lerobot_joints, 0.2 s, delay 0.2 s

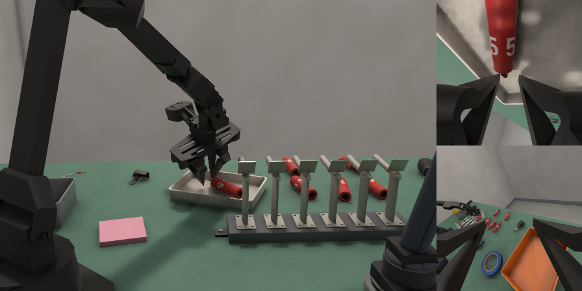R joints -65 -37 132 67 107 98, 266 -487 307, 67 66 -34, 57 -75 -32, 66. L joints 41 19 108 -25 37 93, 439 208 27, 41 -2 -91, -50 83 -24, 26. Camera -455 289 383, 95 -11 -30, -12 -99 0
{"right_j1.pos": -65.5, "right_j2.pos": -36.9, "right_j3.pos": 132.1, "right_j4.pos": 67.3, "right_j5.pos": 106.7, "right_j6.pos": 97.8, "right_grip.pos": 100, "left_j1.pos": 41.1, "left_j2.pos": 18.7, "left_j3.pos": 108.0, "left_j4.pos": -25.1, "left_j5.pos": 36.6, "left_j6.pos": 92.7, "left_grip.pos": 39}

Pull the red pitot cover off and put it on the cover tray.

{"right_j1.pos": -65.5, "right_j2.pos": -36.9, "right_j3.pos": 132.1, "right_j4.pos": 67.3, "right_j5.pos": 106.7, "right_j6.pos": 97.8, "right_grip.pos": 100, "left_j1.pos": 41.0, "left_j2.pos": 8.6, "left_j3.pos": 108.3, "left_j4.pos": -21.9, "left_j5.pos": 44.6, "left_j6.pos": 88.1, "left_grip.pos": 76}
